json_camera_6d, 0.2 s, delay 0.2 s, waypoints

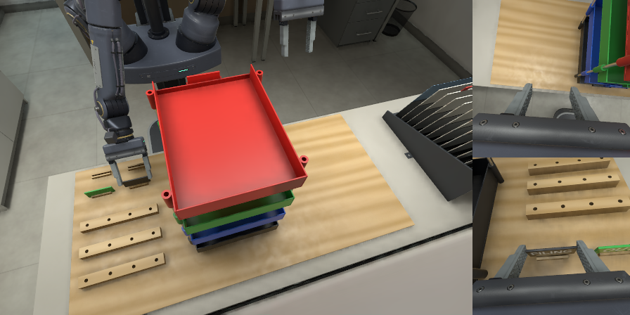R -317 65 768, 18 95 25, -96 23 -17, 79. L 160 -285 647, 10 82 56, -95 24 -18, 60. Base. Camera 749, 3 -52 -85
{"right": {"position": [-0.317, 0.065, 0.768], "rotation": [0.219, 0.208, -0.953, -0.958, 0.230, -0.170], "gripper": 0.079}, "left": {"position": [0.160, -0.285, 0.647], "rotation": [0.282, 0.520, -0.806, -0.954, 0.241, -0.178], "gripper": 0.060}, "base": [0.000, 0.000, 0.000]}

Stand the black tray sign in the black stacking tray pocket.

{"right": {"position": [-0.296, 0.010, 0.755], "rotation": [0.222, 0.211, -0.952, -0.959, 0.226, -0.174], "gripper": 0.075}, "left": {"position": [0.161, -0.285, 0.647], "rotation": [0.281, 0.528, -0.801, -0.955, 0.239, -0.177], "gripper": 0.060}, "base": [0.000, 0.000, 0.000]}
